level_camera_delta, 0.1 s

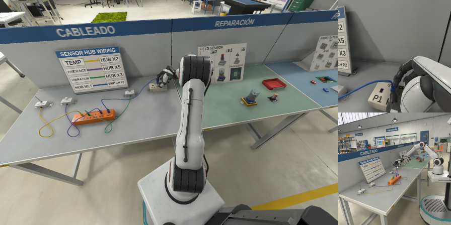R -94 616 810, -64 76 -12, -20 -1 98, 1, tips 26 50 153, 30 80 156, 9 64 89, -14 61 79, -31 59 72. Base. Camera 659, 0 77 64, 100 0 0

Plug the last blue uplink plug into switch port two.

R497513498499499500499t501519492i499482490m500500500r500500499l501500500 B500500500
